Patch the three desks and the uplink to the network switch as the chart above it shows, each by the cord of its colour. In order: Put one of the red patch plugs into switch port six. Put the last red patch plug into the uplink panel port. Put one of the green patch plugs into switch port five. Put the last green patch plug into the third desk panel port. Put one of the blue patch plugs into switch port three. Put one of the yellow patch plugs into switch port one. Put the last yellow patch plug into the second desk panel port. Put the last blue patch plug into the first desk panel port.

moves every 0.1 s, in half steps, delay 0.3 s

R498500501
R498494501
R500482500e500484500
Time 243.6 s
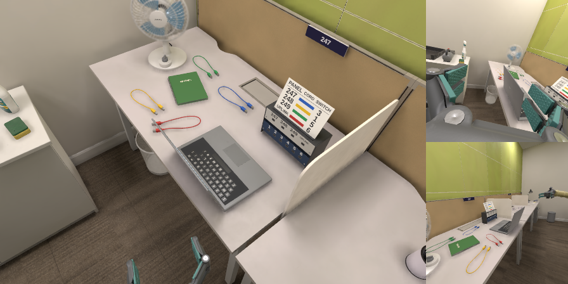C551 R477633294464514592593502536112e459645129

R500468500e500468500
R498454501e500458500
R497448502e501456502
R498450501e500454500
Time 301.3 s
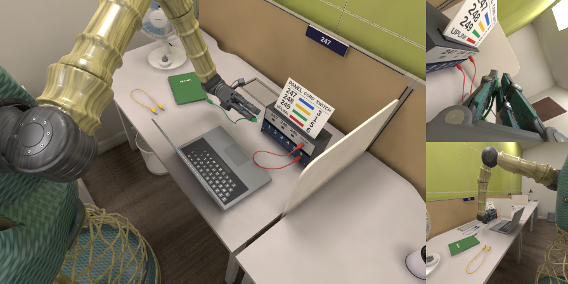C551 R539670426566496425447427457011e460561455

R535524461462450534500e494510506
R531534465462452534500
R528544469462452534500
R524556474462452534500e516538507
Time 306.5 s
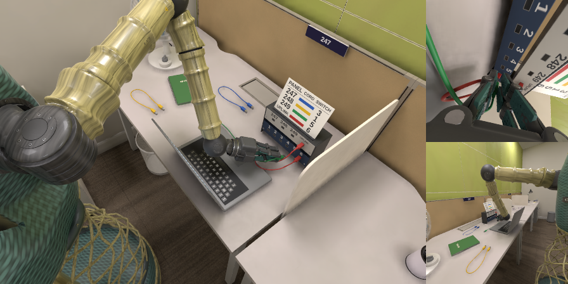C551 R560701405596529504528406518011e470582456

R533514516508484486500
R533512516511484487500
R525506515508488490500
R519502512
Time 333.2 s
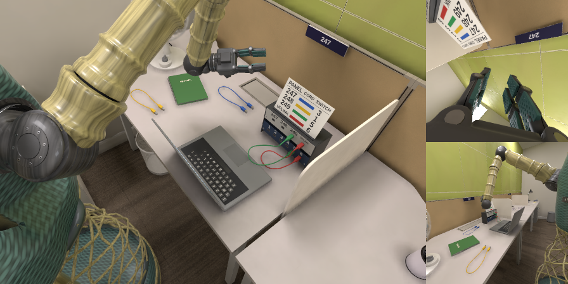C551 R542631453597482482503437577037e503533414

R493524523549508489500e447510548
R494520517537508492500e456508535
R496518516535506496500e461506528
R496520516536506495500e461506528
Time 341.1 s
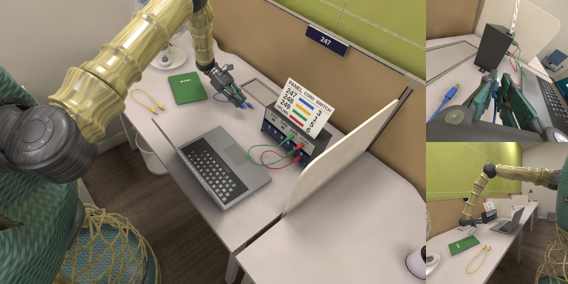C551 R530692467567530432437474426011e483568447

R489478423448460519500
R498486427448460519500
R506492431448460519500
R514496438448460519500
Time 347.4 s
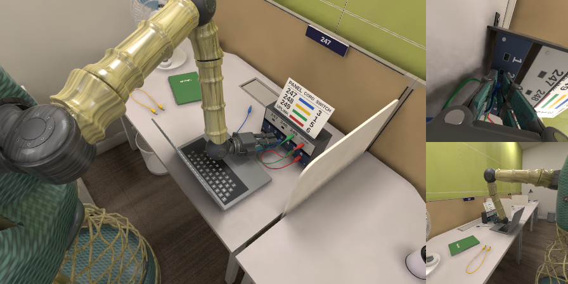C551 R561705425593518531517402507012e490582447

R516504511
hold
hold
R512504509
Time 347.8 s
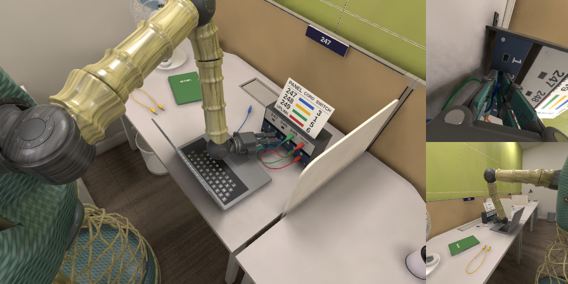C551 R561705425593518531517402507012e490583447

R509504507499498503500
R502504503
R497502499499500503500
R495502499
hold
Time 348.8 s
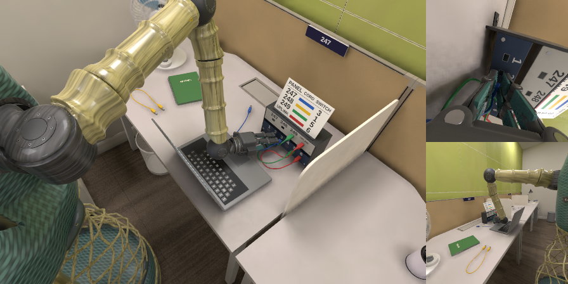C551 R561705425593518531517402507012e490582447

R500500500500500500510
R500500500500500500508
hold
hold
hold
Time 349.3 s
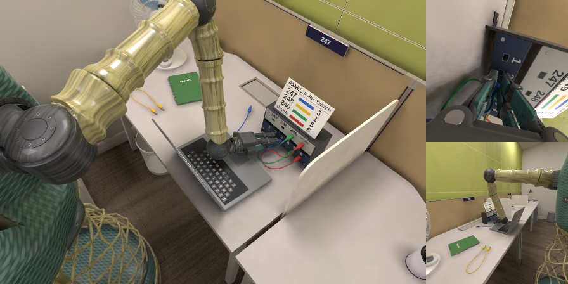C551 R561705425593518531516402507020e490583447

hold
R481494504499500503500
R463488508496500505500
R448478510492496510500
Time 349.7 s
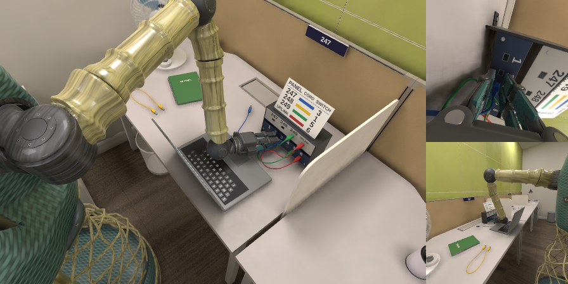C551 R562705425593518531516402507020e490582447

R442472509486492515500e465440504
R440468508478484525500e458414499
R440470508469478535500e460392487
R443472506462470539500e469382474
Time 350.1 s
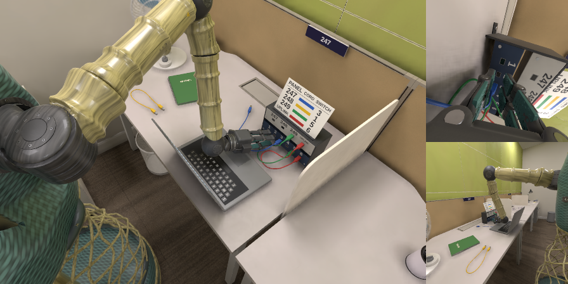C551 R553702427592524532522403512020e484573448

R446478507459464541503e476382463
R449484507456458540500e484388454
R448486510457456537517e492396447
R449486512458452534500e502404441
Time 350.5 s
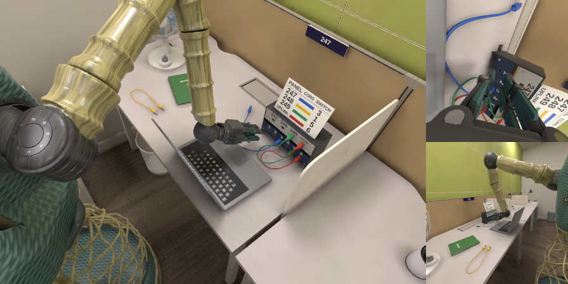C551 R541696428575553538539417539020e477550444

R448488515458450532500e515412431
R448490515459446529500e530420422
R449490516461444525500e547430411
R448492519463444524500e568440399
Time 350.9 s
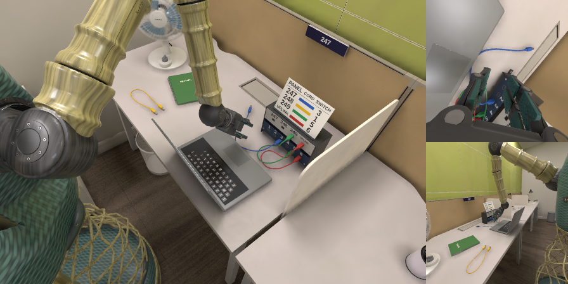C551 R531694430549579538540441570038e475534436

R447492520465444523500e594458384
R448492522466442520500
R450494525467442519500e625504377
R450494530469442518500e616530398
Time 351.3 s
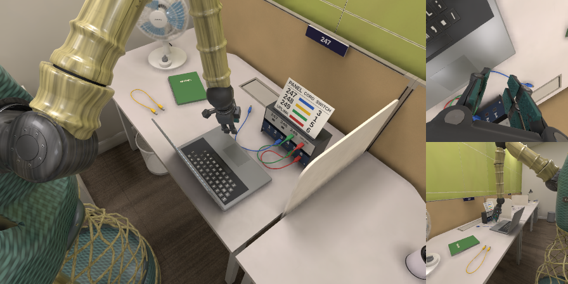C551 R519692434519595526515471594038e483520419

R446494530471442517500e598546430
R443494534470440516500e575554465
R442496535470438516500
R438496537470438513500
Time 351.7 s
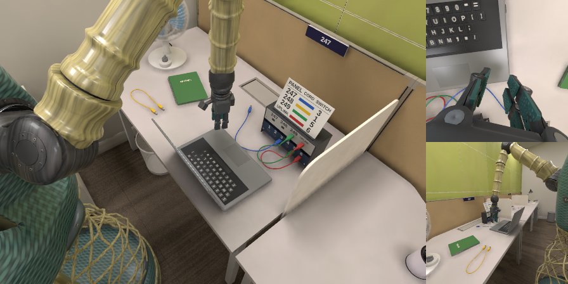C551 R508691438498600505476494597038e505519396

R436498538470438513500
R432498543469438511500e482550576
R433498544469438511500
R433500547468438509500
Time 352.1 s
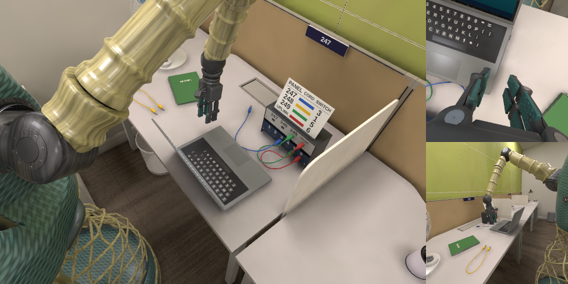C551 R496689446491598480435509576038e515530396

R429502549467438508500
R425502554466440506500e419548606
R424504557465440504500e411552604
R424506559464440503500e395556605
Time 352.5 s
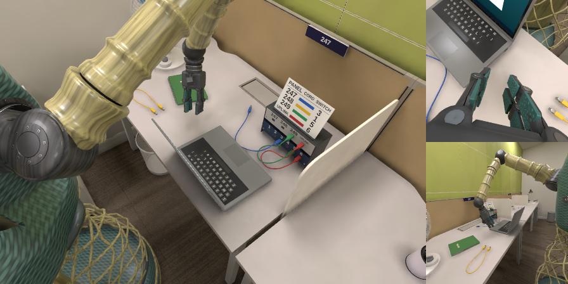C551 R482689455499590456408516534038e507540415

R422508560463442501500e381560601
R418512565460444498500e371568596
R419516567459446494500e362578589
R422524565461450493500e369584573
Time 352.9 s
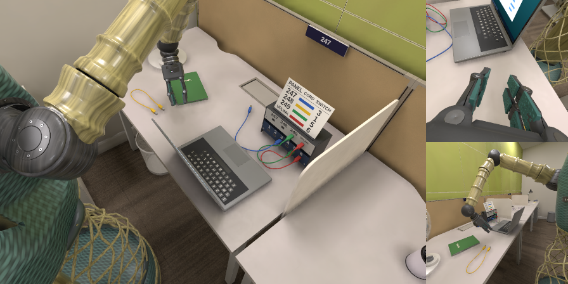C551 R464690469524573436403514480038e481554443

R430532558465458493500e377588559
R445536544473470493500e402582542
R463534531483480494500e432566527
R483522515492490495500
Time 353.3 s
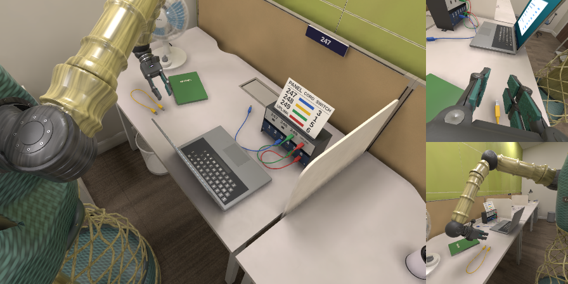C551 R446694483552552432419505442038e453572460

R498508504499496498500
hold
hold
R500500500
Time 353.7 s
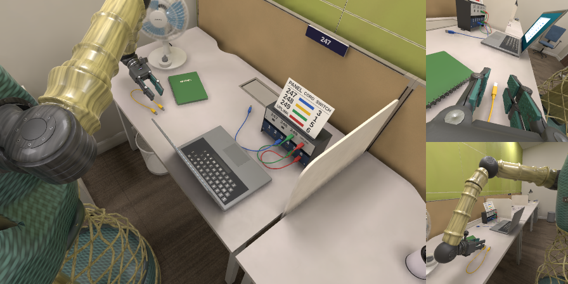C551 R439700489561542433426500432038e444581463

hold
R502500499
R503502501
hold
R500500500
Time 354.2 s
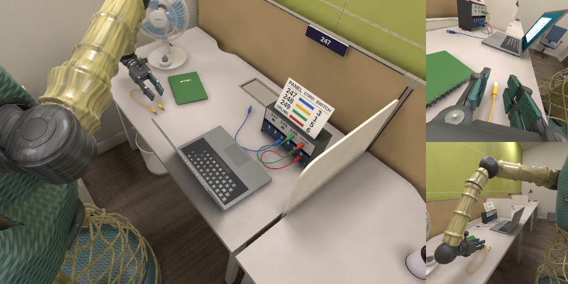C551 R439700489562542434427500432038e443581463

hold
hold
hold
hold
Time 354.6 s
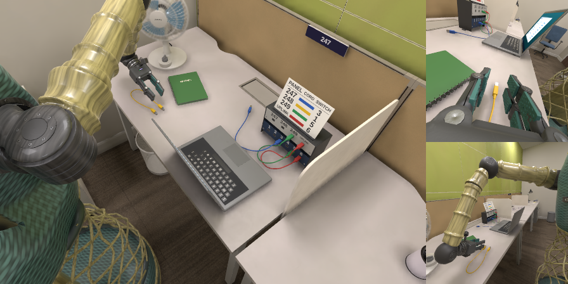C551 R440700489562542434427500432038e443581463

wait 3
R500512493500500500493
R502524487500498500486
R500530484
R501526486500498500500
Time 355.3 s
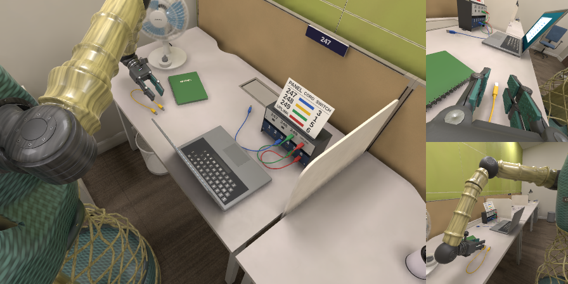C551 R440700489562543434427500432038e444581463

R503522489
R503516493
R502512496
R502510496e507510500
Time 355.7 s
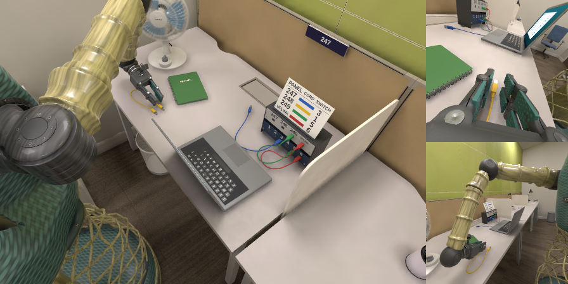C551 R440707485563542435428500431024e443585464

R502508496
R502506496
R502504499
R502502499500500500476
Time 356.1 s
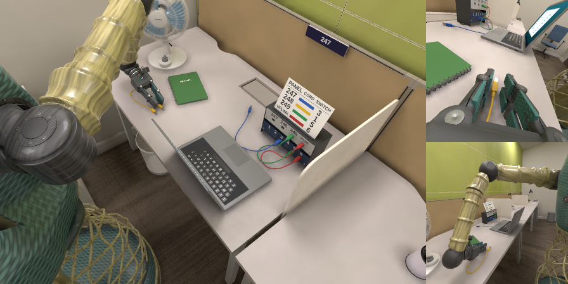C551 R441709485563542435428500431024e444586464

hold
hold
hold
R499502498
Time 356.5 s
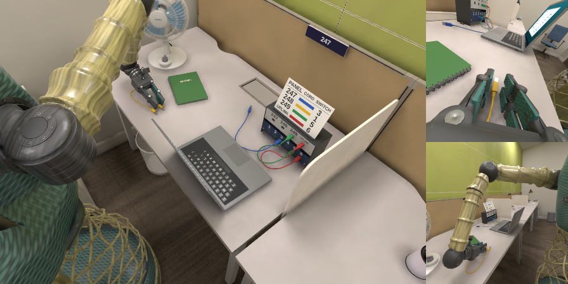C551 R441709484563542434428500431013e444587464

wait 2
R509478495494496501500
R521452488489490504500
R539430479479484508500e528446488
R554424470468478509500e515436486
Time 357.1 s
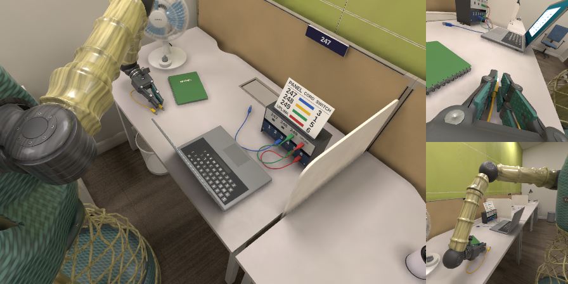C551 R441709484563542434428500431011e444587464

R574430463459470513500e501430486
R584438457451464515500e487432487
R593450449446460516500e492442486
R599460448446460516500
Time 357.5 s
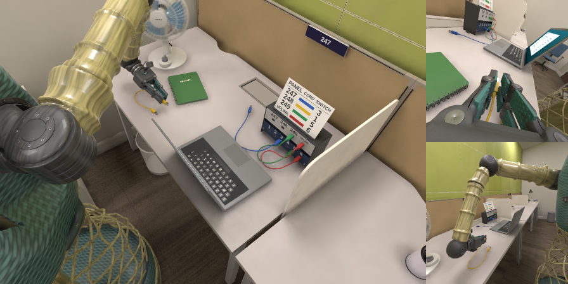C551 R449697480568536436437485424011e448576462

R603472446446460516500
R604480445447460517500e544470481
R604486445447458517500e552474478
R606492444447460517500e549476478
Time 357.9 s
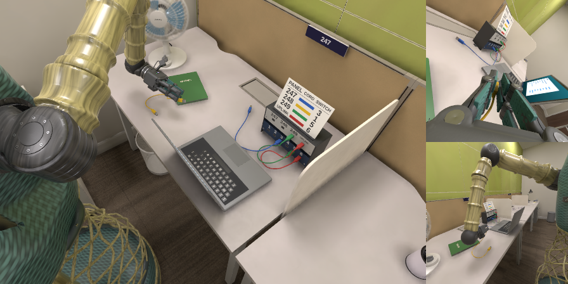C551 R471685469583522448467445423011e450561457

R608498443446460516500e543478479
R608504443446460516500e548482479
R606512444447460517500e546486480
R606520444448460519500e542490480
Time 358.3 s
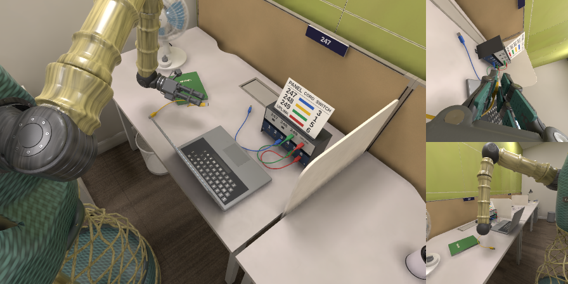C551 R494682457593516468496417445011e460555453

R603528443450462518500e541502483
R600538445454464516500e546514487
R591548450461470512500e547530493
R578556456469476511500e540542497
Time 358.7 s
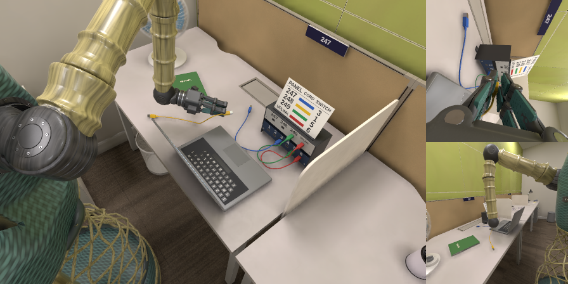C551 R515685446597519486516404478011e468554449

R560556464479484508500e533546501
R541546475487490505500e526542501
R522526487e516526500
hold
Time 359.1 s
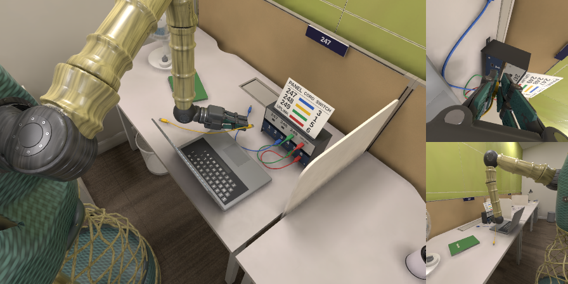C551 R534694435596527501527404511011e477559448

R500500500500500500500
hold
hold
hold
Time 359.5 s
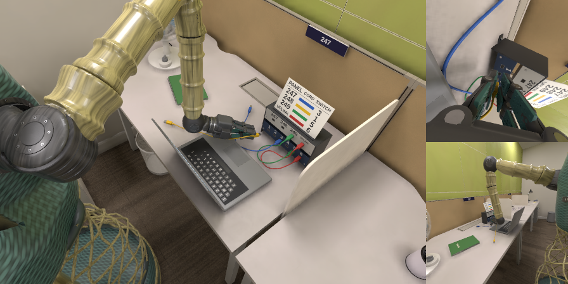C551 R540701432596529504528406518011e480565448

hold
hold
hold
R509504507504494495500
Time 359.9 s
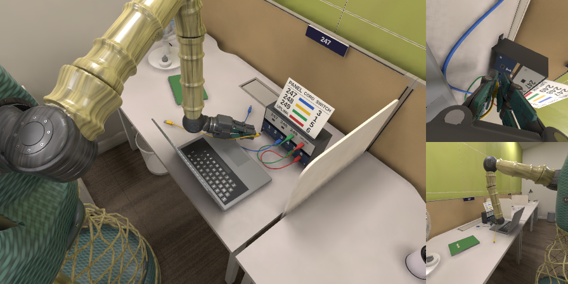C551 R540701432596529504528406518011e480565448

R522510513510488489500
R531512517511484487500
R532512518510484485500e504548511
R525508515507488489500
R519504512506494494500
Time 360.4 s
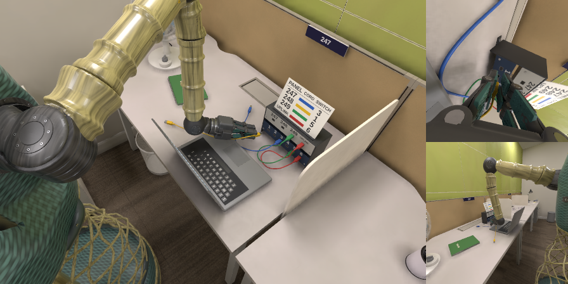C551 R542702433596526509524404516011e480569449

R513500511
R512500509
R509502507
R505504504
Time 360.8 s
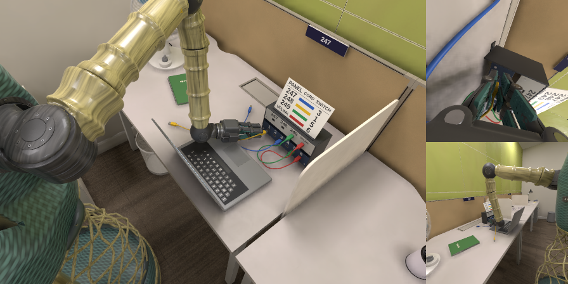C551 R548704437597518518516402512011e481576450

R505504504
hold
hold
R501502502
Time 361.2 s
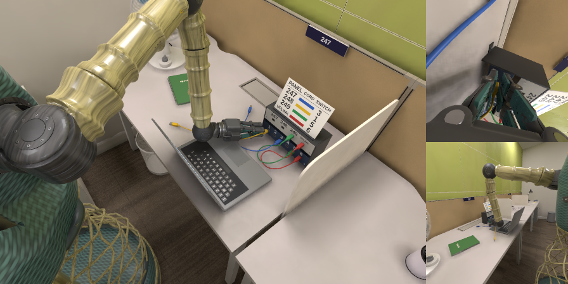C551 R550704438597517518515402511011e481577450

R501502502499498503507
R501504502502498503500
R503504501505498504500
R504506502506500506500
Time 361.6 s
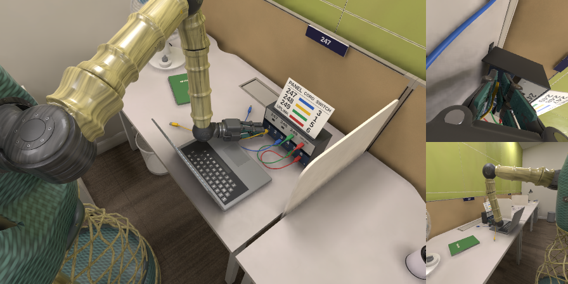C551 R550704438597517518515402511011e481577450

R508506505507500508500e520490486
R508506505e519492489
R507504503502498503500
R505502504
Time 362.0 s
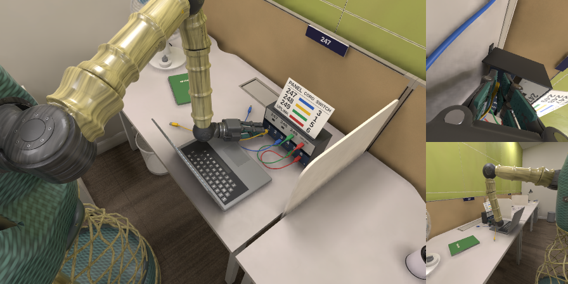C551 R550705438597519518517402508012e482576450

hold
hold
R503502501501492502500
R502504499501484502500
R499504498501478502500
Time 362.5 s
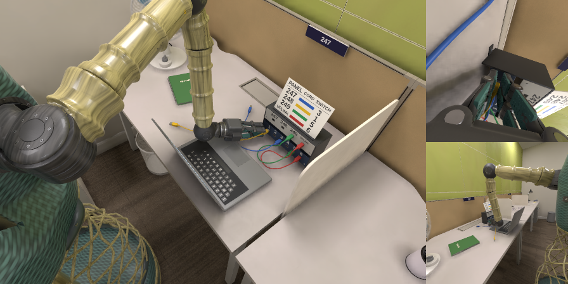C551 R550705439596519519519402506012e484576449

R499504498501478502492
R497504499501484502500
hold
R499502503499500503500e506498494
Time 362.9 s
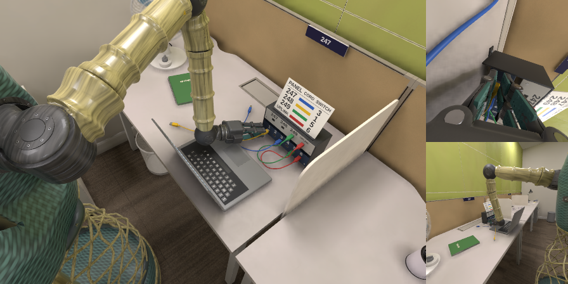C551 R550705438593519530518402508013e484578449

R503502505499502503500e508494493
R507502508e507494496
R513504511e505498497
R517504513e505500497
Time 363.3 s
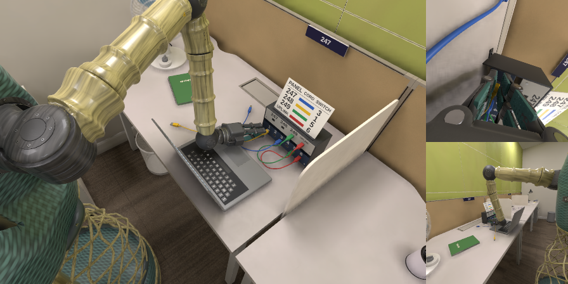C551 R550705438592519534517402508012e484579449

R517504513500496500500e505502497
R514504512
R516504511
hold
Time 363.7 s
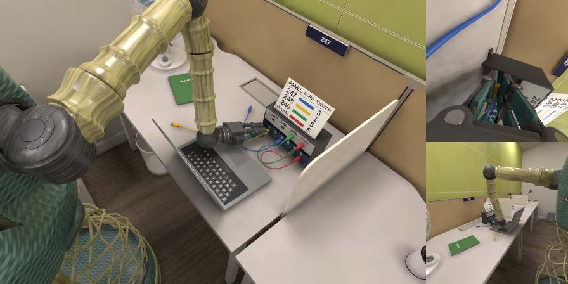C551 R551705439593518533517402508012e484579449

hold
R512504509
R506504506500498504500
R501504502
R497504499499500503500
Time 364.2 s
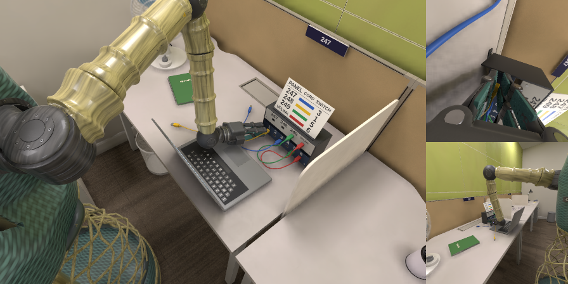C551 R551705439593518533516402508012e484579449

R495504499
R493502497
hold
hold
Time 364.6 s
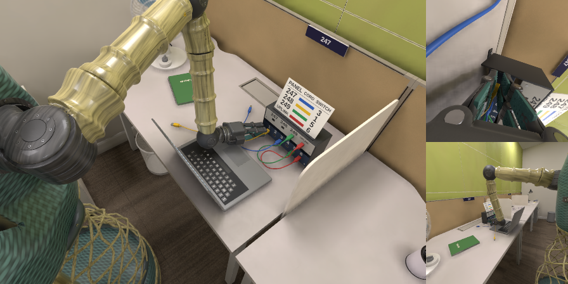C551 R551705439593518533516402508012e484579449

hold
R500498500500500500500
hold
hold
R500500500
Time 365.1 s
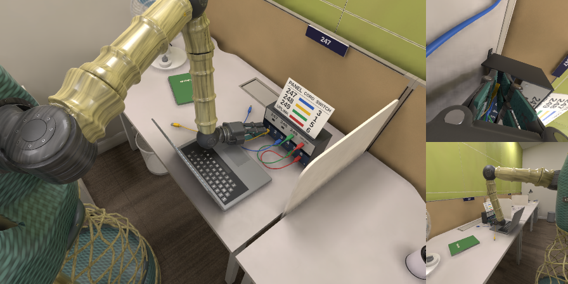C551 R551705439593518533517402508012e484579449

R500500500500500500510
R500500500500500500508
hold
hold
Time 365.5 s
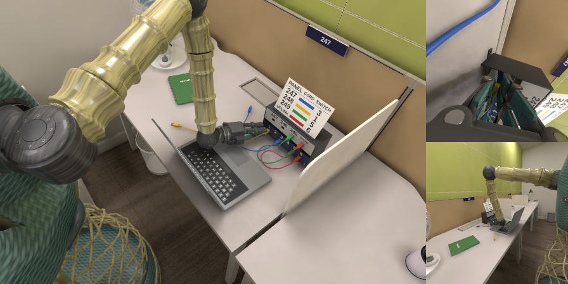C551 R551705439593518533516402508012e484579449

hold
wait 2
R481494504499502503500
R463488508499504505500
R451476511500510504500e479460501
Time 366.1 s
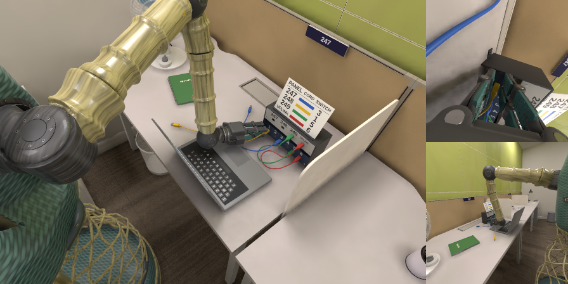C551 R551705439593518533516402508020e484579449

R448466515501520506500e481442495
R450460518502534511500e483420487
R451458520502546515509e491410477
R454462520505556520500e506410464
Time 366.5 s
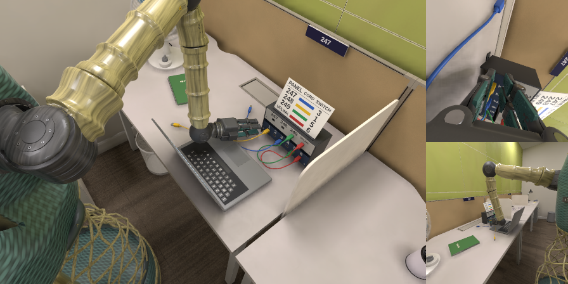C551 R544702441594521528520402507020e481574450

R458468523508562525518e525422455
R456476524513564530500e539436449
R454480525516562530500e553452445
R452484524518562531500e561466443
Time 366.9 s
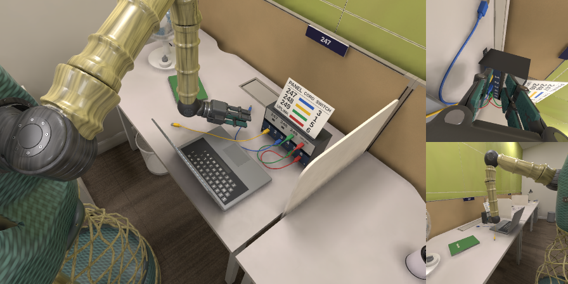C551 R533693444594533495532406495032e479556445

R450486521523560531500e566474440
R447490517526558531500e570482438
R444494515527558530500e572486434
R438496513532556530500e571492432
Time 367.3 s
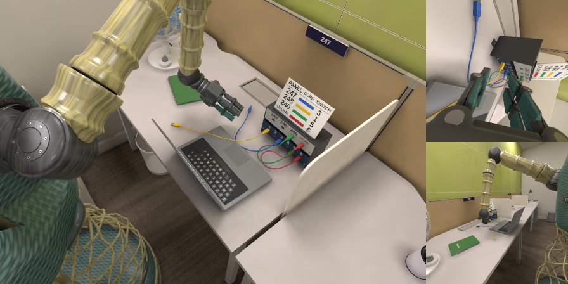C551 R522689450571557459543418462038e492544431

R434498511535556528500e569494429
R430500507537556527500e566496428
R426504504539554526500e564498424
R423506504539554523500e560498425
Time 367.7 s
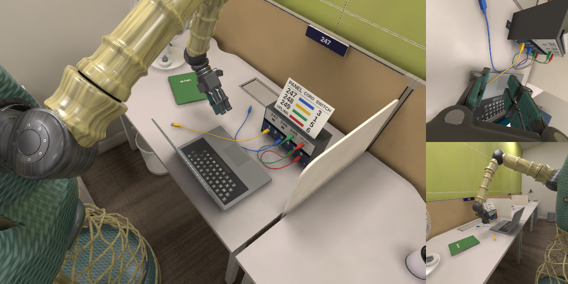C551 R509688453538579452536440429038e506542417

R421512500541554522500
R418518500542552519500
R419526497542552517500
R426536497538546513500
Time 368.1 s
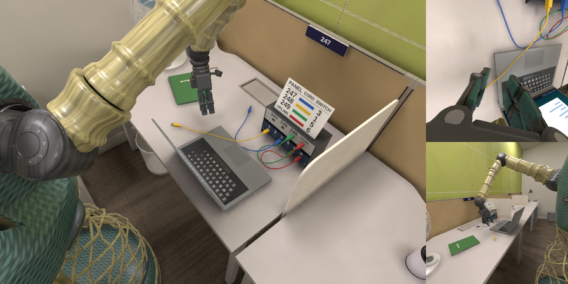C551 R495689454510593466514464408038e516541406

R438544497531538509500e483494519
R451544499521526508500e473498537
R466540497513516506500e467500545
R484526496e478502529
